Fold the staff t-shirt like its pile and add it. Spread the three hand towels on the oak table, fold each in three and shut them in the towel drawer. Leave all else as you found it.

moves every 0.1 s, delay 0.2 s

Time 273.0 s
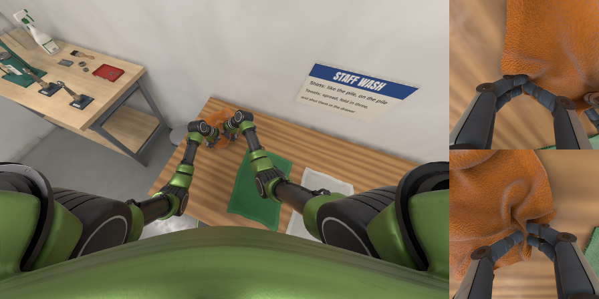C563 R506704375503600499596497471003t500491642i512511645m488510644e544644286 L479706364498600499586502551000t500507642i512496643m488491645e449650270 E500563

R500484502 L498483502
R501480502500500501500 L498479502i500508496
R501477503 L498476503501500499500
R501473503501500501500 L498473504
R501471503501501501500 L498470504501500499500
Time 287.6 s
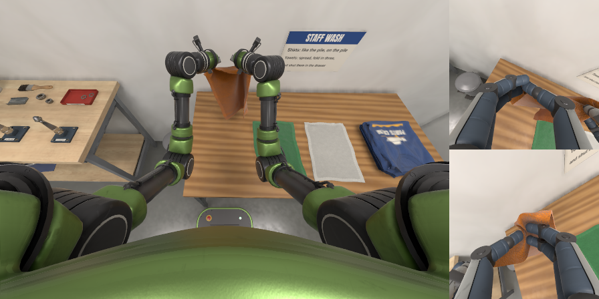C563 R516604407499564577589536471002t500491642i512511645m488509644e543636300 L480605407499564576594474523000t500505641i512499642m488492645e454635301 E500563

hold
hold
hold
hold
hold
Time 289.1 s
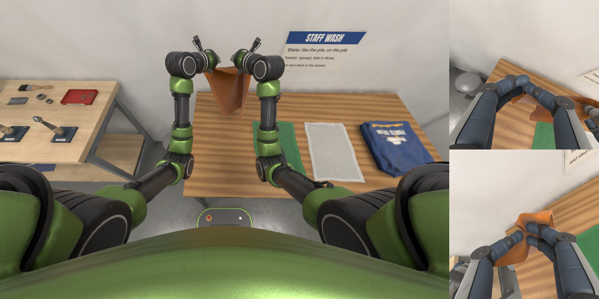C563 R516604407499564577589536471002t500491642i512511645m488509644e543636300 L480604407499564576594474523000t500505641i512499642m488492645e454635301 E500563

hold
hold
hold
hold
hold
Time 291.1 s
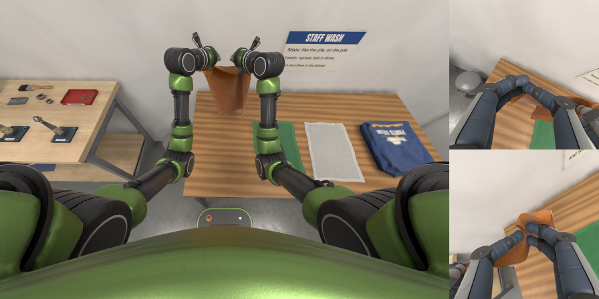C563 R515605407499568573589534469002t500491642i512511645m488509644e543635302 L480601407499565576593473524000t500505641i512499642m488492645e454633303 E500563

R499501499493501500500 L500486497499499499500
hold
hold
hold
hold
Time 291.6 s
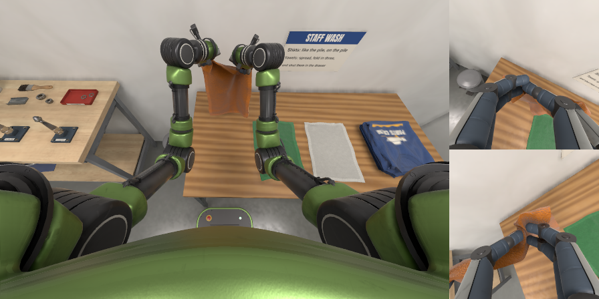C563 R515606407500576565589530465002t500491642i512511645m488509645e542631306 L480596406499567574593472526000t500505641i512499642m488492645e455630306 E500563

hold
hold
hold
hold
hold
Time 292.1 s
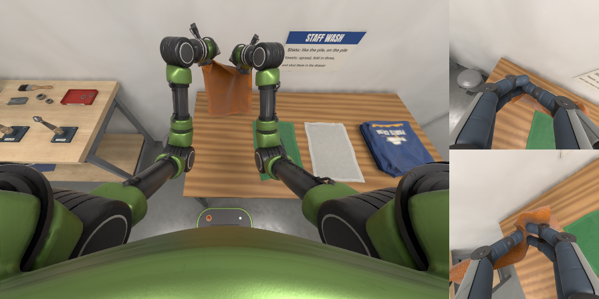C563 R515606407500576564588530465002t500491642i512511645m488509645e542631306 L480596406499567574593472526000t500505641i512499642m488492645e455630306 E500563

hold
hold
hold
hold
hold
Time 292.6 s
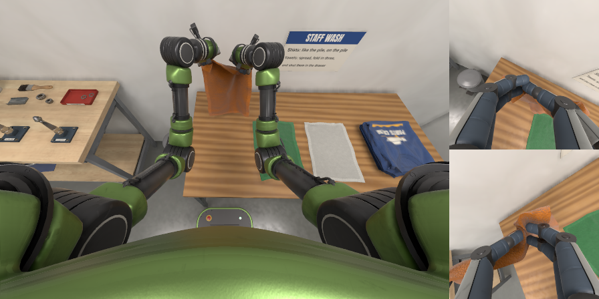C563 R515606407500576564588530465002t500491642i512511645m488509645e542631306 L480596406499567574593472526000t500505641i512499642m488492645e455630306 E500563

hold
hold
hold
hold
hold
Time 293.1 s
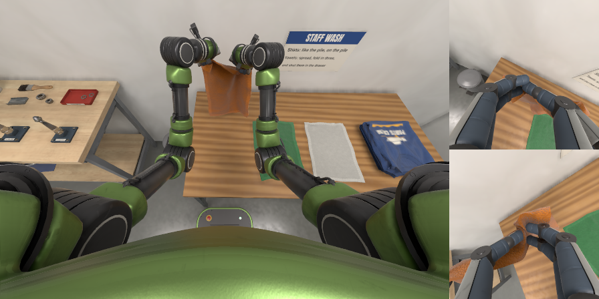C563 R515606407500576564588530465002t500491642i512511645m488509645e542631306 L480596406499567574593472526000t500505641i512499642m488492645e455630306 E500563

hold
hold
hold
hold
hold
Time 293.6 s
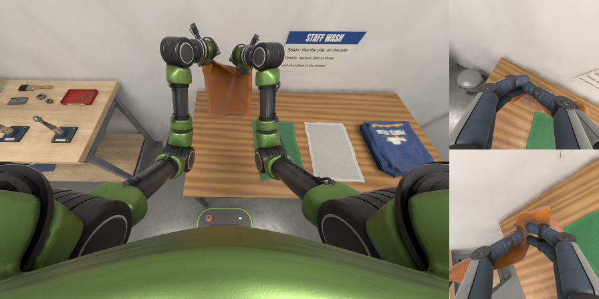C563 R515606407500576564588530465002t500491642i512511645m488509645e542631306 L480596406499567574593472526000t500505641i512499642m488492645e455630306 E500563

hold
R500502497 L500502497499500500500
R500505496499500500500 L500505495
R500509495498500500500 L500509494498500500500
R500511494497500500500 L500511493497500499500
R500513493497500500500 L500513492496500499500
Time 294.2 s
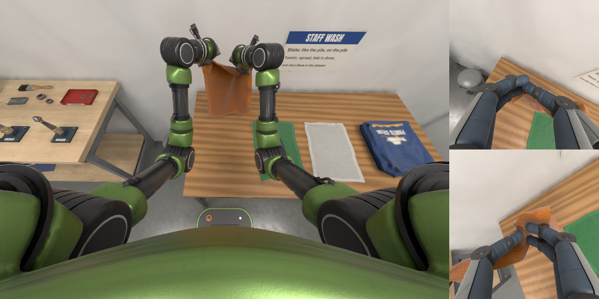C563 R515607407500577564588530464002t500491642i512511645m488509645e542631306 L480596405499568574593473526000t500505641i512499642m488492645e455630306 E500563

R500515492497500500500 L500515490495499499500
R500516491497500500500 L500517489495499500500
R500518490496500500500 L500519487494499500500
R500519488495500500500 L500520485494500500500
R500520486495500500500 L499521483493500500500
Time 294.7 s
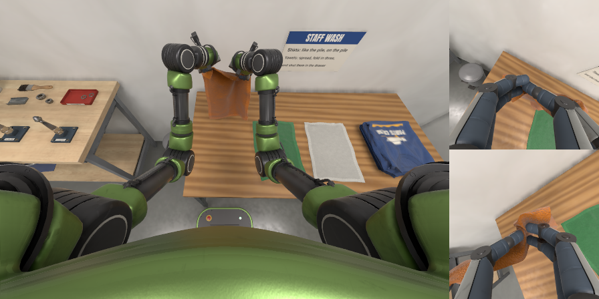C563 R515613405500579561589529463002t500491642i512511645m488509645e543634303 L480602402499572570592473528000t500505641i512499642m488492645e455633303 E500563

R500521484494500500500 L499521481493500500500
R500522482494500500500 L499522479493499499500
R500522479493500500500 L500523475492499499500
R500521476493500500500 L500523472492499500500
R500521473493500500500 L500522469492500500500
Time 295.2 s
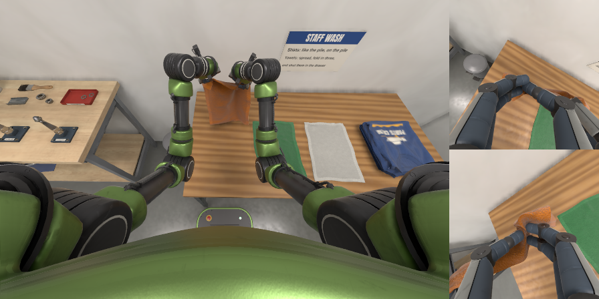C563 R515622399500584555589526461002t500491642i512511645m488509645e543637299 L480612396499578563592476531000t500505641i512499642m488492645e454636298 E500563

R500522471493500500500 L500522468492500500500
R500521470492500500500 L500522467491500500500
R500522469492500500500 L500522466491499500500
R500521469492500500500 L500522466491499500500
R500522469492500500500 L500522466491499500500
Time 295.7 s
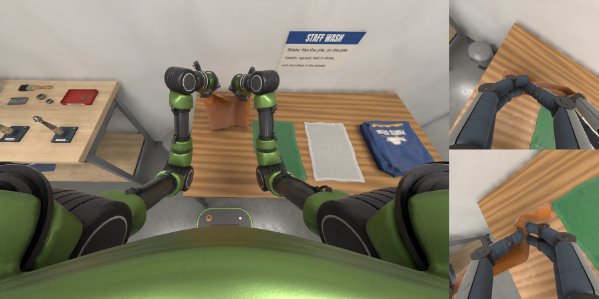C563 R515631389500589546589522459002t500491642i512511645m488510645e544642291 L480621384500585553592479534000t500505641i512499642m488492645e453642290 E500563

R500521470493500500500 L499523467491500500500
R500521471493500500500 L499523468492500500500
R500522471493500500500 L499524468492500500500m500517492
R500522471493500500500 L500524468492499500500
R500522471494500500500 L500524468492499499500
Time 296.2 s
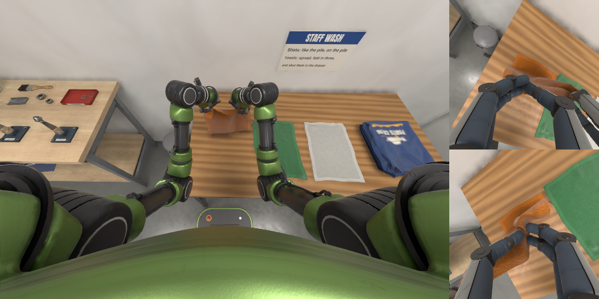C563 R515640376499593537589517457002t500491642i512511645m488510645e546646283 L480631370499591542591483537000t500505641i512499642m488491645e452646281 E500563

R500522471494500500500 L500523468493499499500
R500522470493500500500 L500524468493500500500
R500521471493500500500 L500524468493500500500
R500522471493501500500 L500524468492500500500
R500522471494501500500 L499524469492499500500
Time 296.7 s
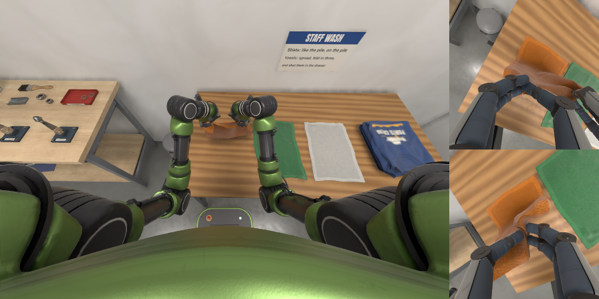C563 R515650364499596528589513456002t500491642i512511645m488510645e547650273 L481642357500594533591486540000t500505641i512499642m488491645e450650270 E500563

R500522471494500500500 L499524469492499500500
R500522471494500500500 L500525469493499500500
R500523471494500500500 L500525469494500500500
R500524472495500500500 L500525469494500500500
R500523472495500500500 L500525469494500500500
